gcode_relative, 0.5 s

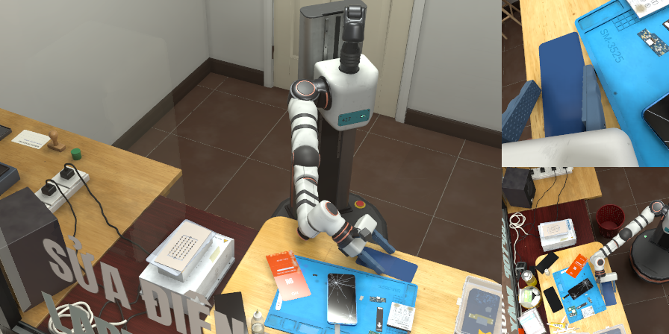R 700 -186 816, 61 56 -56, 68 -74 0, 71. Camera 1647 -822 2098, -73 22 -64, 30 95 -2

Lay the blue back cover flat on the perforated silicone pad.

G91 G1 X0.6 Y-0.4 Z41.0 A0.0 B0.0 C0.0 S64.9
